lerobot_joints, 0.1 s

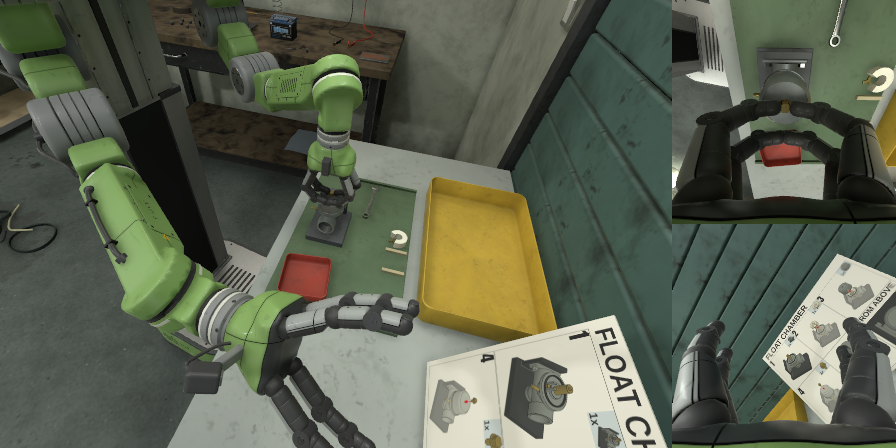R joints 25 -33 92 27 121 -31 39, 671 -358 292, 99 -1 11, 9 -59 -80, 126, tips 18 -74 147, 18 74 147, -18 74 147, -18 -74 147. L joints -26 -14 66 63 117 151 -26, 446 17 118, 0 0 -100, 98 18 0, 7, tips 18 13 131, 18 -11 131, -18 -6 129, -18 6 129. Torso joints 733. Base. Camera 658 -460 591, -26 64 -72, 90 43 7
{"right_j1.pos": 24.8, "right_j2.pos": -32.5, "right_j3.pos": 92.0, "right_j4.pos": 26.6, "right_j5.pos": 120.9, "right_j6.pos": -30.8, "right_j7.pos": 39.0, "right_grip.pos": 100, "right_thumb_x.pos": 18.4, "right_thumb_y.pos": -74.0, "right_thumb_z.pos": 146.6, "right_index_x.pos": 18.4, "right_index_y.pos": 73.9, "right_index_z.pos": 146.6, "right_middle_x.pos": -18.4, "right_middle_y.pos": 73.9, "right_middle_z.pos": 146.6, "right_ring_x.pos": -18.4, "right_ring_y.pos": -73.8, "right_ring_z.pos": 146.7, "left_j1.pos": -26.4, "left_j2.pos": -14.2, "left_j3.pos": 65.5, "left_j4.pos": 62.6, "left_j5.pos": 117.2, "left_j6.pos": 150.9, "left_j7.pos": -25.8, "left_grip.pos": 6, "left_thumb_x.pos": 18.1, "left_thumb_y.pos": 12.7, "left_thumb_z.pos": 130.8, "left_index_x.pos": 18.4, "left_index_y.pos": -10.8, "left_index_z.pos": 131.4, "left_middle_x.pos": -18.4, "left_middle_y.pos": -5.8, "left_middle_z.pos": 129.5, "left_ring_x.pos": -18.4, "left_ring_y.pos": 5.9, "left_ring_z.pos": 129.4, "t1.pos": 732.6, "forward.pos": 0.0, "left.pos": 0.0, "turn_left.pos": 0.0}

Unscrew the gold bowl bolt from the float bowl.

{"right_j1.pos": 24.8, "right_j2.pos": -32.6, "right_j3.pos": 92.3, "right_j4.pos": 26.5, "right_j5.pos": 120.8, "right_j6.pos": -30.7, "right_j7.pos": 39.2, "right_grip.pos": 100, "right_thumb_x.pos": 18.4, "right_thumb_y.pos": -73.8, "right_thumb_z.pos": 146.7, "right_index_x.pos": 18.4, "right_index_y.pos": 73.6, "right_index_z.pos": 146.7, "right_middle_x.pos": -18.4, "right_middle_y.pos": 73.6, "right_middle_z.pos": 146.7, "right_ring_x.pos": -18.4, "right_ring_y.pos": -73.6, "right_ring_z.pos": 146.7, "left_j1.pos": -25.3, "left_j2.pos": -12.4, "left_j3.pos": 64.5, "left_j4.pos": 61.8, "left_j5.pos": 117.2, "left_j6.pos": 150.8, "left_j7.pos": 2.6, "left_grip.pos": 0, "left_thumb_x.pos": 18.1, "left_thumb_y.pos": 8.6, "left_thumb_z.pos": 128.8, "left_index_x.pos": 18.4, "left_index_y.pos": -2.9, "left_index_z.pos": 127.5, "left_middle_x.pos": -18.4, "left_middle_y.pos": -2.8, "left_middle_z.pos": 127.4, "left_ring_x.pos": -18.4, "left_ring_y.pos": 1.9, "left_ring_z.pos": 127.4, "t1.pos": 731.4, "forward.pos": -0.1, "left.pos": 0.1, "turn_left.pos": 0.0}
